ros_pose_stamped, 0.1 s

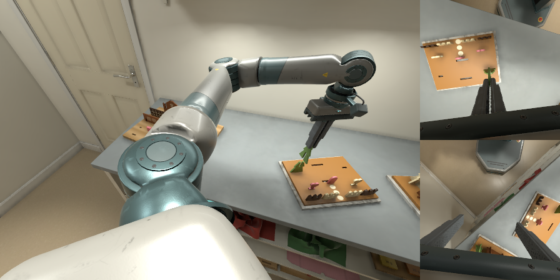R 601 -25 300, 0 0 -100, 0 100 0, 128. L 568 351 184, 0 1 -100, -97 26 0, 5. Base. Head 69 43. Camera 87 78 603, 26 68 -68, 93 -36 0
right_pose: {position: {x: 0.6013, y: -0.0252, z: 0.2998}, orientation: {x: -0.001, y: -1.000, z: 0.000, w: 0.001}}
right_gripper: {position: 0.1280}
left_pose: {position: {x: 0.5683, y: 0.3514, z: 0.1837}, orientation: {x: -0.608, y: 0.794, z: 0.004, w: 0.002}}
left_gripper: {position: 0.0047}
base: {forward: 0.0000, left: 0.0000, turn_left: 0.000}
head: {pan: 1.204, tilt: 0.751}

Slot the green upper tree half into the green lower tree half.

right_pose: {position: {x: 0.6007, y: -0.0246, z: 0.3000}, orientation: {x: -0.001, y: -1.000, z: 0.000, w: 0.000}}
left_pose: {position: {x: 0.5690, y: 0.3513, z: 0.1776}, orientation: {x: -0.608, y: 0.794, z: 0.001, w: 0.003}}
left_gripper: {position: 0.0000}
